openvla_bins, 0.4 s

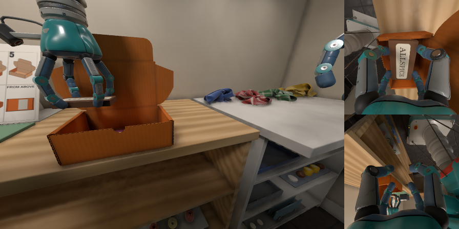R 227 -30 134, -43 84 34, -69 -7 -72, 47, tips 0 -30 123, 30 0 123, 0 30 123, -30 0 123. L -178 -33 238, 0 94 34, -85 -18 49, 74, tips 0 46 123, 39 0 123, 0 -41 123, -42 0 123. Base. Camera 161, 0 -94 -33

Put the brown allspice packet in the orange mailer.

128 128 128 128 128 128 95 128 128 128 128 128 128 128 128 128 128 128 128 167 174 165 128 117 125 119 128 128 128 127 128 128 127 128 127 128 128 128 128 128 128
